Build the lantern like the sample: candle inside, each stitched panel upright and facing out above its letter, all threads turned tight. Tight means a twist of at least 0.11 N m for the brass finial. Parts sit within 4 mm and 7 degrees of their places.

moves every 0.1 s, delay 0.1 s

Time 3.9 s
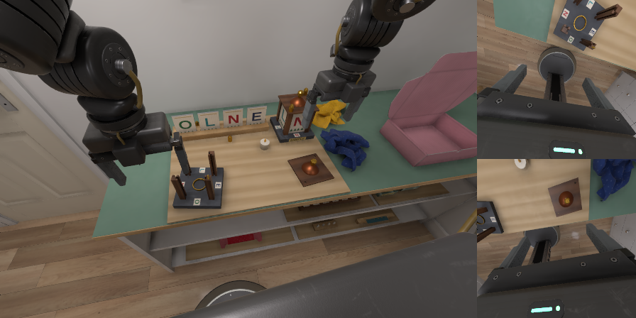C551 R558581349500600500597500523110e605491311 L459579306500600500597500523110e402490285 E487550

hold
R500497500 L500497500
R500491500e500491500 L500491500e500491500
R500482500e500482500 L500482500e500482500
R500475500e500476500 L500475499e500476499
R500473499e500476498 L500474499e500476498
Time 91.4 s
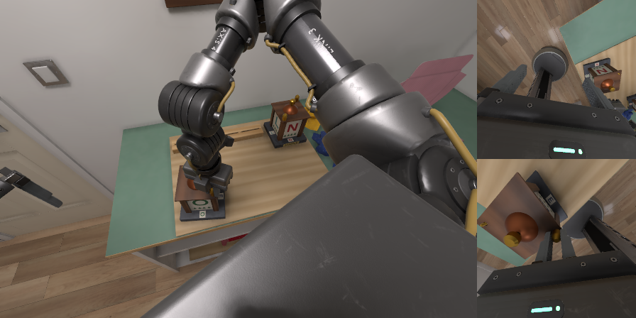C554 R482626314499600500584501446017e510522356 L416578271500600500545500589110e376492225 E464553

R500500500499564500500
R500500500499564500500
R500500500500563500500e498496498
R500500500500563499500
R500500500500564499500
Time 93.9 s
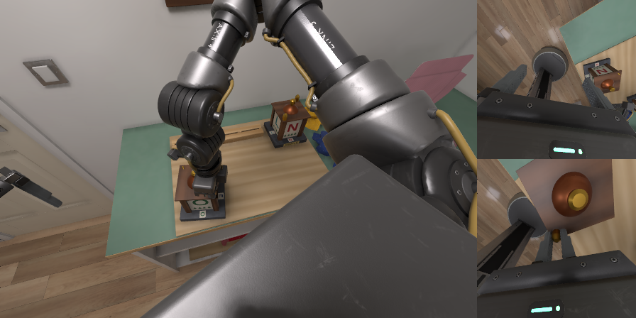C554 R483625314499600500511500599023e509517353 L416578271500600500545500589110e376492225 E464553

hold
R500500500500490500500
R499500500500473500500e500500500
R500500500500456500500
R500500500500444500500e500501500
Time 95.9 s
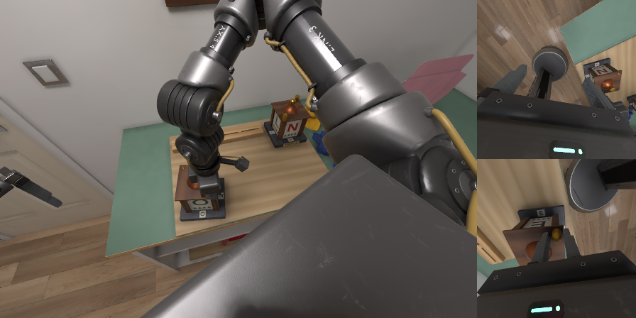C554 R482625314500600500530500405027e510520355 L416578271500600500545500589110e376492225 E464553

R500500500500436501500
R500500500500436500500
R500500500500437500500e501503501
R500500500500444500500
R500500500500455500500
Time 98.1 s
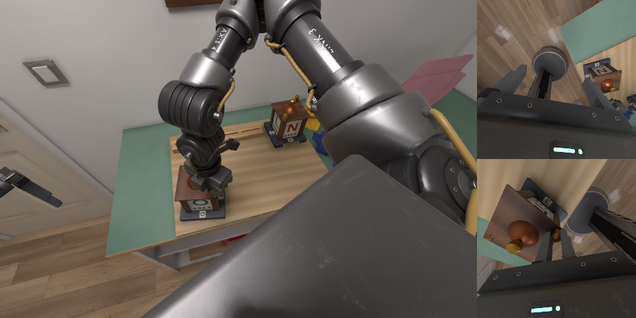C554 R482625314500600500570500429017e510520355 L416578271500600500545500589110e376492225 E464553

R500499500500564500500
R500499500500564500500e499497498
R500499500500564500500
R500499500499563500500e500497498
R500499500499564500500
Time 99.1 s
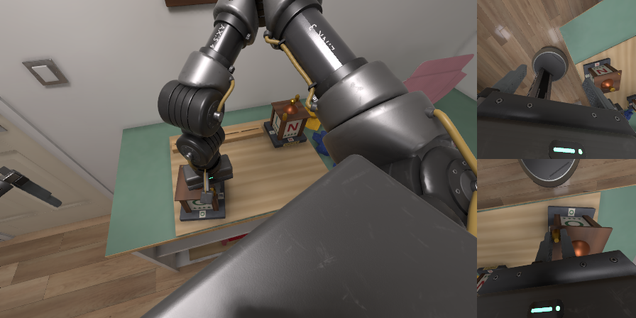C554 R482625314499600500403499477017e510519354 L416578271500600500545500589110e376492225 E464553

R500499500499564500500
R500499500499564500500
R500499500500564499500e499497499
R501499500500564499500
R501499500500562500500e499495498
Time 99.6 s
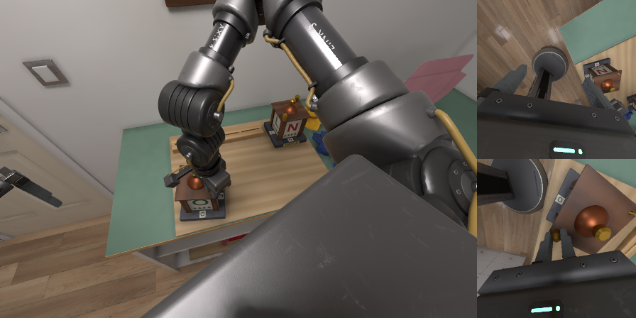C554 R482625314499600500437500578017e509518354 L416578271500600500545500589110e376492225 E464553

R501499500500552500500
R501499500500538500500
R501499500500521500500
hold
hold
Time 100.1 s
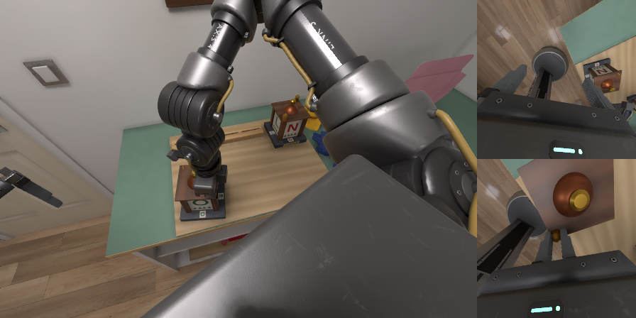C554 R482626314500600500511500599017e509517353 L416578271500600500545500589110e376492225 E464553

hold
R501499500500500500510
hold
hold
R500499500
R500500500500486500500
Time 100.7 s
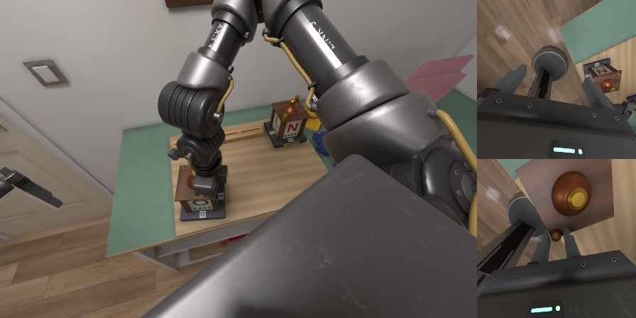C554 R483625314500600500512500599027e509517353 L416578271500600500545500589110e376492225 E464553

R499500500500462500500e501500500
R500500500500444500500
R500500500500437500500
R501500499500437500500e500501501
R500500500500436500500
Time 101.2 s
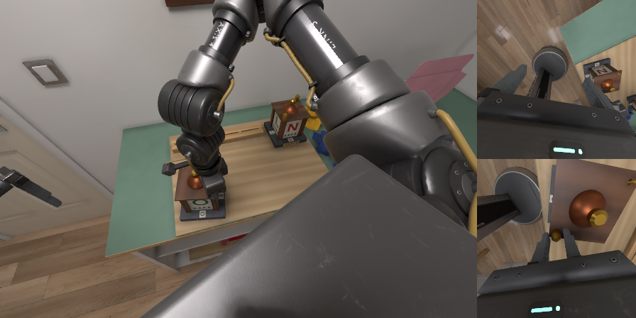C554 R483625314500600500448500586027e510517354 L416578271500600500545500589110e376492225 E464553

R500500500501436500500
R500500500500436500500e500501500
R500500500500437500500
R500499500500437500500
R500500500500436501500
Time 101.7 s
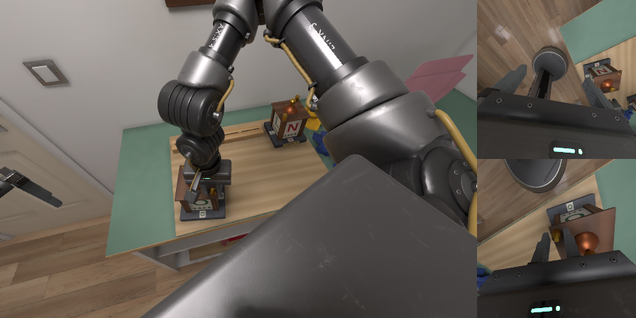C554 R483625314500600500402500480027e510518354 L416578271500600500545500589110e376492225 E464553

R500500500500437501500e501502501
R500500500500436501500
R500499500501436500500
R500500500501437500500e500502501
R500500499500436500500
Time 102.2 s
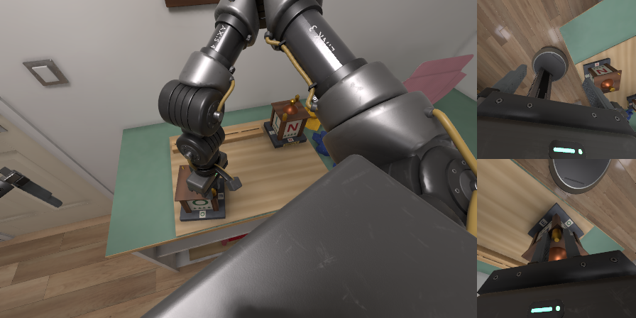C554 R482625314500600500464500407027e510520355 L416578271500600500545500589110e376492225 E464553

R500500500500436500500
R500500500500437500500e501501502
R500500500500437500500
R500500500500436500500
R500500500500436500500e501502501
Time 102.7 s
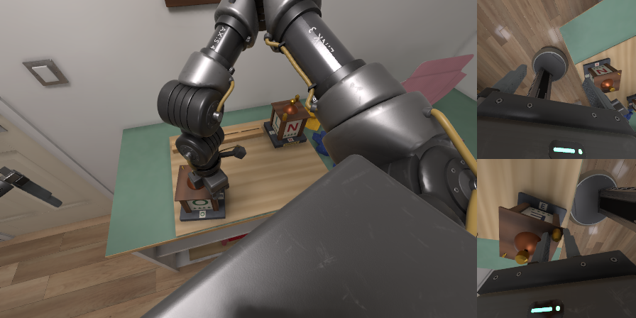C554 R482625314500600500568500427027e510521355 L416578271500600500545500589110e376492225 E464553

R500500500500437501500
R500500500500437501500e501500501
R501500500500436500500
R501500500501441500500
R500500500500450500500
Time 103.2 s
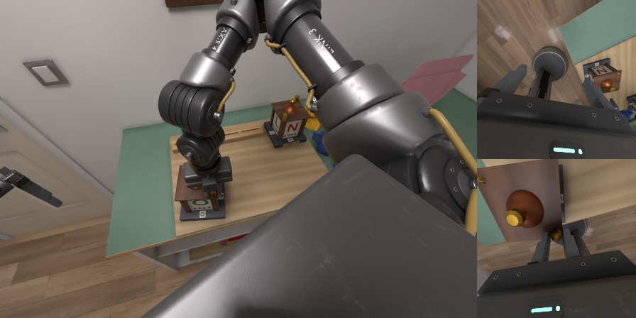C554 R482625314500600500595500530027e511522356 L416578271500600500545500589110e376492225 E464553

R500500500500464500500
R500500500500482500500
hold
hold
R500499499500500500473
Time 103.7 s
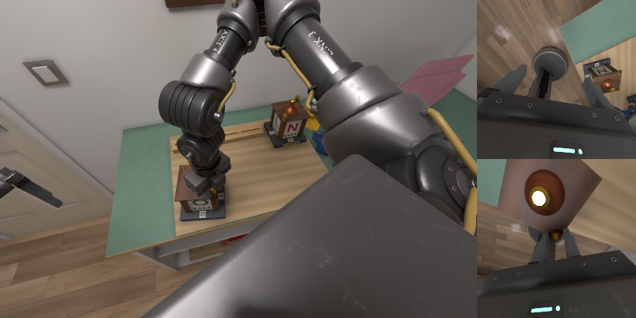C554 R482626314500600500568500574027e511523357 L416578271500600500545500589110e376492225 E464553

Re499496498
R500500500
hold
R500500500500505500500
R500500500500525500500
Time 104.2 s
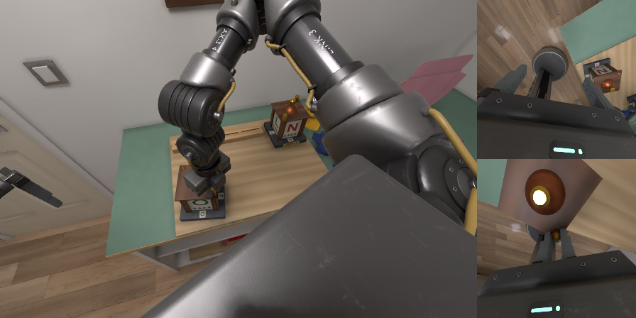C554 R482625314500600500569500573017e511522357 L416578271500600500545500589110e376492225 E464553

R500500500500548500500
R500500500500560500500e499497498
R500500500500563500500
R500500500499563500500e499496497
R500500500499564500500
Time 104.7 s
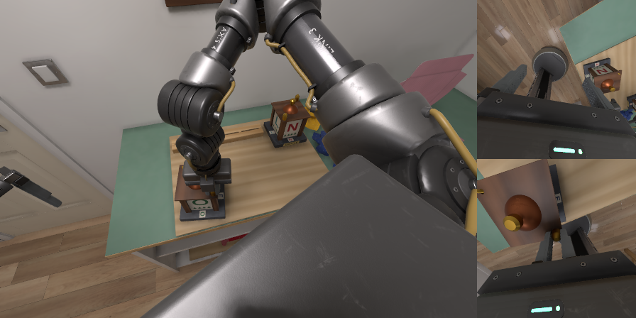C554 R482625314500600500600501495017e511521356 L416578271500600500545500589110e376492225 E464553

R500500500499564500500
R500500500500564500500
R500500500500564500500e499496499
R501500500500563499500
R501500500500563499500
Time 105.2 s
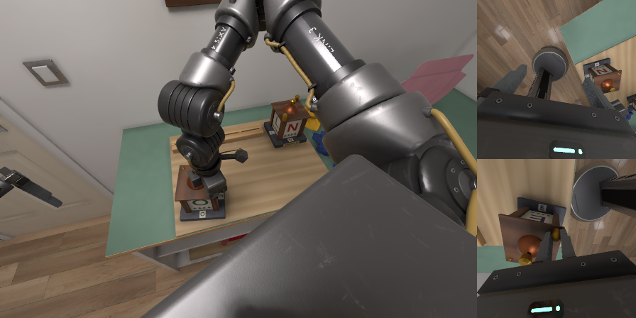C554 R482625314499600500539500408017e510521356 L416578271500600500545500589110e376492225 E464553

R501500500500563500500e499496498
R501500500500563500500
R501500500499564500500
R501500500499564500500e500498499
R500500500500564500500
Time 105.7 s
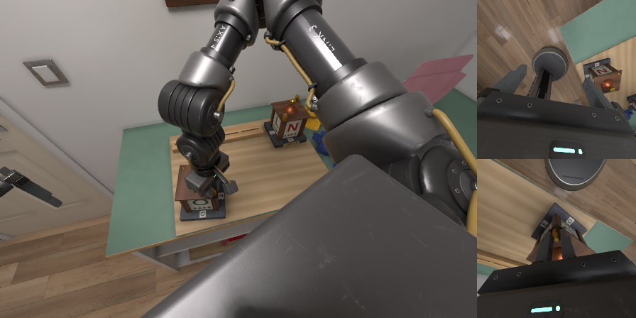C554 R483625314499600500434500425017e510519355 L416578271500600500545500589110e376492225 E464553

R500500500500563499500
R500500500500564500500e499496498
R500500500500563500500
R500500500500564500500
R500500500499564500500e500498499
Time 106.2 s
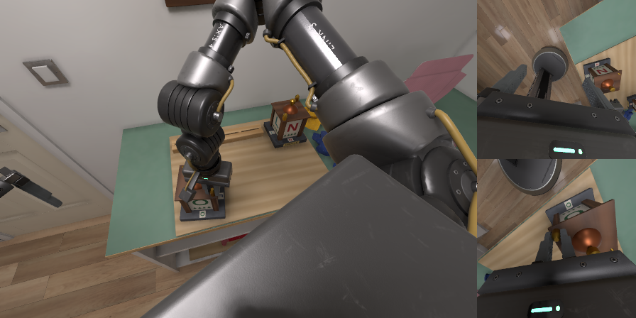C554 R482625314500600500403500526017e509518354 L416578271500600500545500589110e376492225 E464553

R500500500499564500500
R500500500500564500500
R500500500500563500500e499497498
R500500500500555500500
R500500500500544500500
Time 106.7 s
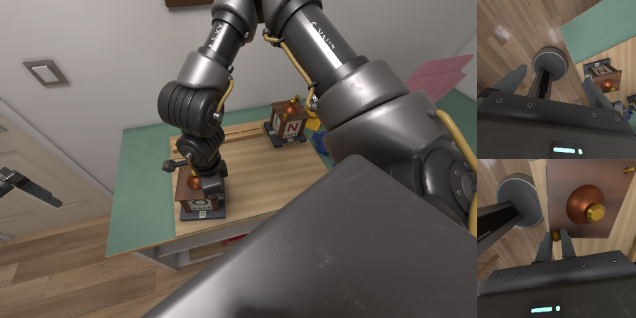C554 R482625314500600500479500598018e509517353 L416578271500600499545500589110e376492225 E464553

R500499500500527500500
R500499500499511500500
hold
R500500500500500500500
hold
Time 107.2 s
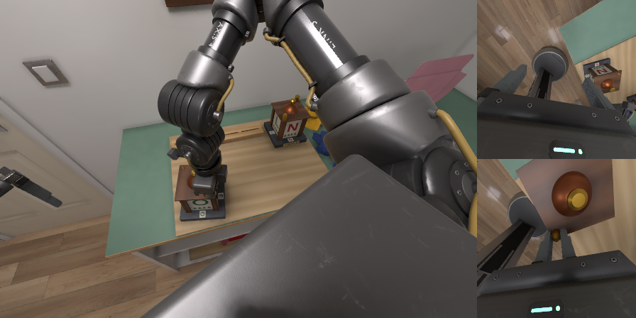C554 R482625314500600500512500599017e509517353 L416578271500600500545500589110e376492225 E464553

hold
R500499500500500500517
hold
hold
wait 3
R501491500
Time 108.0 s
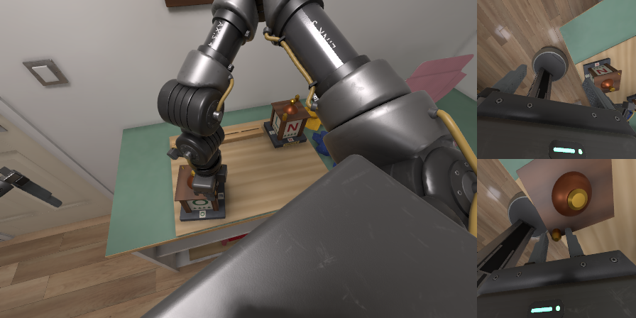C554 R482625314500600500512500599034e509516353 L416578271500600500545500589110e376492225 E464553

R501481501500498500500
R500465505500489500500
R499455511500479500500e530461493
R499455519500475500500
R499466523500476500500
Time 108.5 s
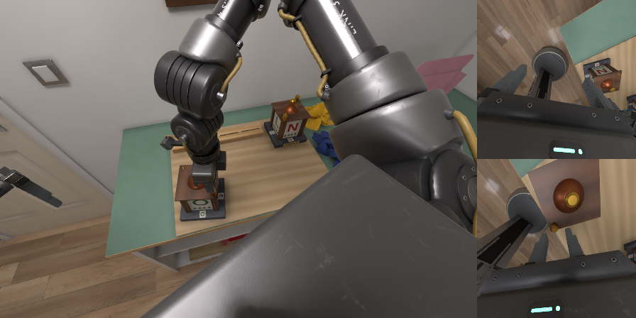C554 R482613316500600500497500600034e517506351 L416578271500600500545500589110e376492225 E464553

R499485520500483500500
R499500514500491500500
R499505507500497499500
hold
R500500499
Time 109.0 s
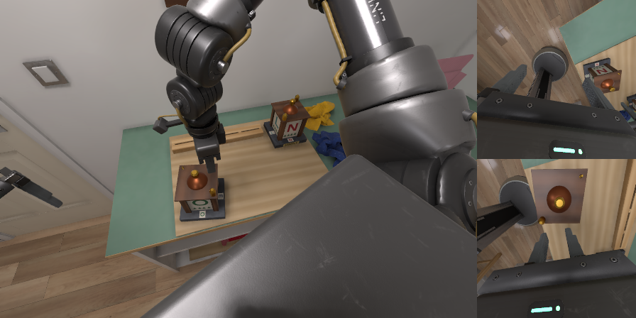C554 R482605324500600499472501596034e526501352 L416578271500600499545500589110e376492225 E464553

hold
hold
hold
B500500501
B500500510
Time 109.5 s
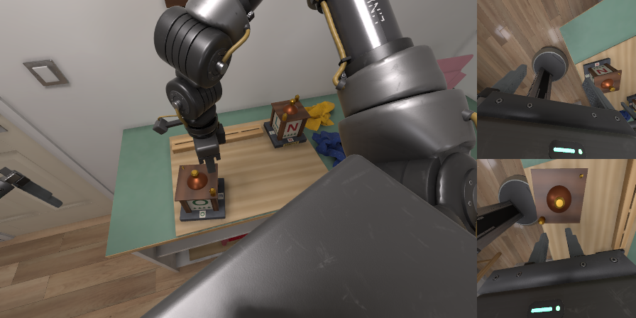C554 R482605324500600500472500596034e526502352 L416578271500600500545500589110e376492225 E464553

B500500527
R499500499 L499500498 B500500546
R497499498500499500500 B500500559
B500500563
B500500558
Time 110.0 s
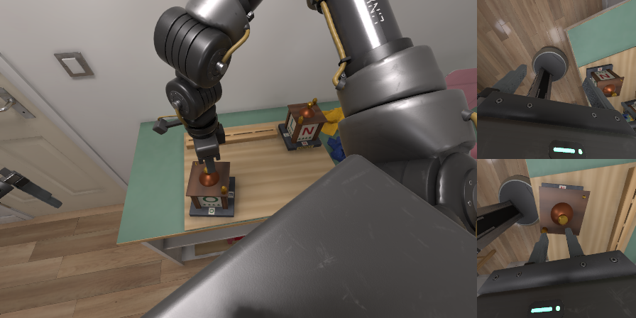C554 R482605324500600499472501596034e525502352 L415578271500600499545501589110e376492225 E464553

R501500500 B500500545
B500500527
L503499502
R503501502
L501500502
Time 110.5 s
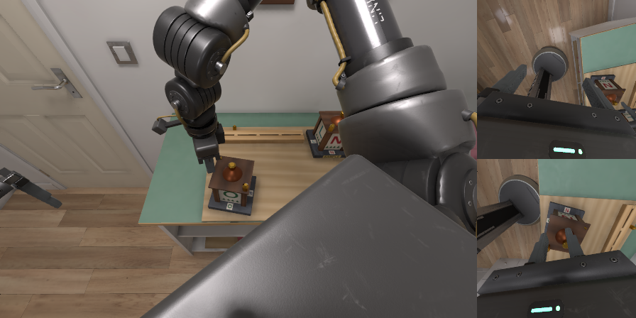C554 R482605324500600500471500596034e526502352 L416578271500600500545500589110e376492225 E464553

hold
hold
hold
hold
hold
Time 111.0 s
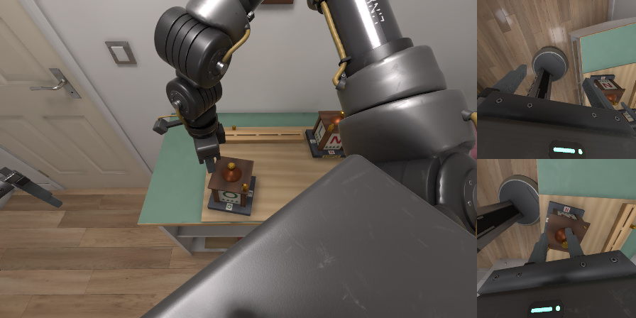C554 R482605324500600500471500596034e526502352 L416578271500600500545500589110e376492225 E464553

R502502511500499500506
R504506523500496500500
R506513540500489500500
R508520554500481500500
R509525562500476501500e528532522
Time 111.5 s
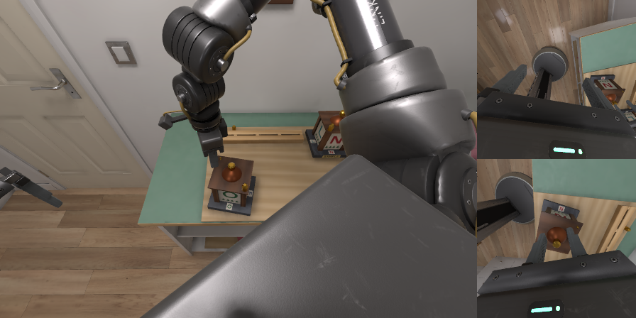C554 R484609336500600499461501592040e533508358 L416578271500600500545500589110e376492226 E464553

R510527564500474501500e527539522
R510528564501473500500e523538519
R510529563501473500500e515535514
R509529562501473500500e511535512
R509530562501473501500e507535510
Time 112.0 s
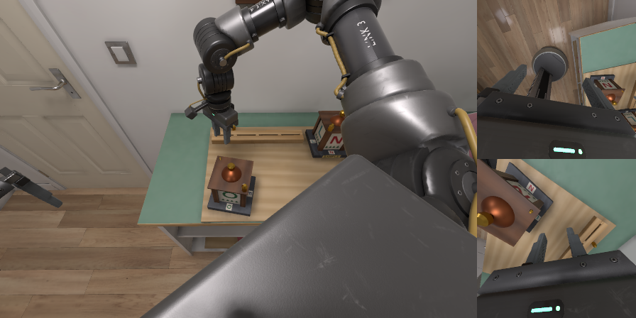C554 R488623367500600499424501566040e543526366 L416578271500600500545500589110e376492225 E464553

R509531562501473501500e502535508
R509532562502473501500e493532505
R508533561502473500500e487536504
R508534559501473500500e478535502
R507535553501477500500e472539500
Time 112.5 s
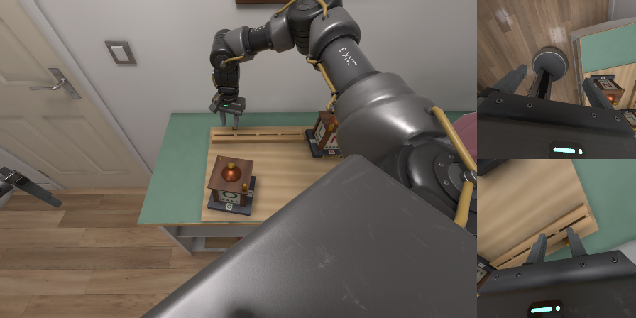C554 R493639398500600499403501524040e538544369 L416578271500600500545500589110e376492225 E464553

R505534546501481501500e468540495
R503528530501488501500e475535494
R501519517502494500500
R499510506
hold
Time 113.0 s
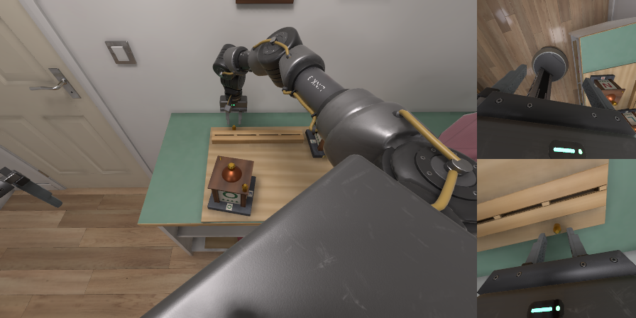C554 R496652415500600499400500500040e528557367 L416578271500600499545500589110e376492225 E464553

hold
hold
hold
R500505500
R500511499499500501500
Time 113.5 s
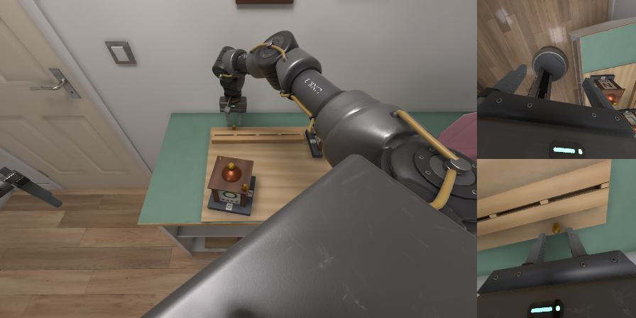C554 R496653415500600500400500500040e527558367 L416578271500600500545500589110e376492225 E464553

R500516499
R500516500500500500500
R500514500
R500509500500500500470
R500505500
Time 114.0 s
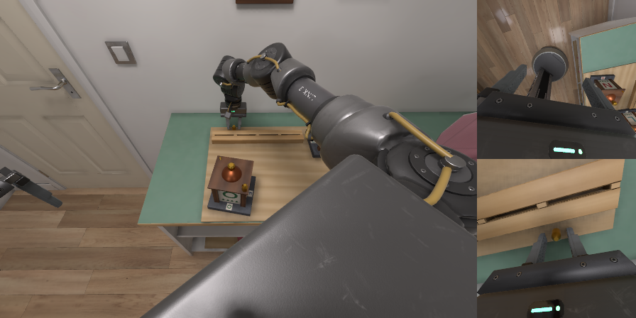C554 R496660415500600500400500500040e524564365 L416578271500600500545500589110e376492225 E464553

hold
hold
R500500500
hold
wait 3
R500492500500498500500
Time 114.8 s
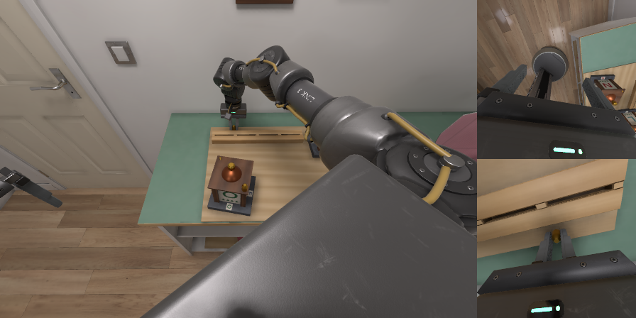C554 R496661415500600499400500500017e524565365 L416578271500600500545500589110e376492225 E464553

R500483498500493500500
R498474489500481500500
R497471477500467500500e528468509
R496470469500455500500
R496473465500450501500
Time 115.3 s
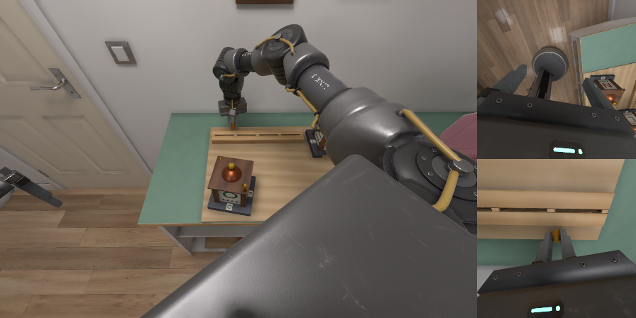C554 R495651410500600500405500467017e531556368 L416578271500600499545500589110e376492225 E464553

R495475463500447500500e523473503
R495476463500446500500e518476501
R494476463499445500500e511475499
R495477463499446500500e511480499
R495478462499447500500
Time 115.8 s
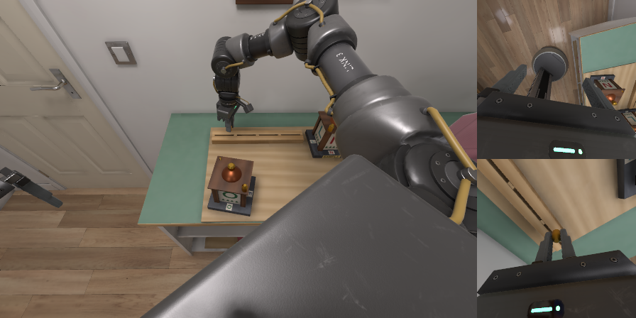C554 R492638389500600500480500402017e543539369 L416578271500600499545500589110e376492225 E464553

R495478463500446500500
R495478463500446500500
R495479462500447500500
R494480461500446500500
R494481461500446500500e492477493
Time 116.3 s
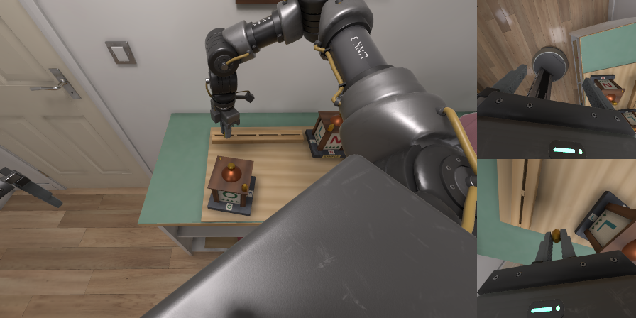C554 R490628372499600501561501421017e544531368 L416578271500600499545500589110e376492225 E464553

R494482461499446499500e491476493
R495483461499448499500e490479493
R495486460500453500500e488483493
R495490462500460500500
R496498472500473500500
